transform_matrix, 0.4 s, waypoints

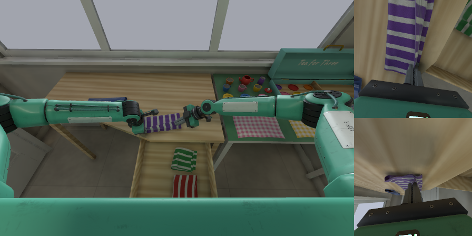R 587 -2 771, 6 74 -67, -96 -15 -25, 2. L 548 179 769, 24 -2 -97, -96 -15 -24, 2. Base. Head 0 52. Camera 131 0 1401, 61 0 -79, 0 -100 0
right matrix: 0.282 -0.957 0.061 0.587 -0.658 -0.147 0.738 -0.002 -0.698 -0.248 -0.672 0.771; gripper: 0.002
left matrix: 0.138 -0.960 0.244 0.548 -0.989 -0.149 -0.025 0.179 0.060 -0.238 -0.969 0.769; gripper: 0.002
base: 0.000 0.000 0.000
head: -0.002 0.907

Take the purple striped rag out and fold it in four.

right matrix: 0.371 -0.917 0.147 0.588 -0.662 -0.151 0.734 -0.002 -0.651 -0.369 -0.663 0.764; gripper: 0.000
left matrix: 0.131 -0.924 0.359 0.548 -0.990 -0.143 -0.007 0.179 0.057 -0.354 -0.933 0.762; gripper: 0.000
head: -0.005 0.907
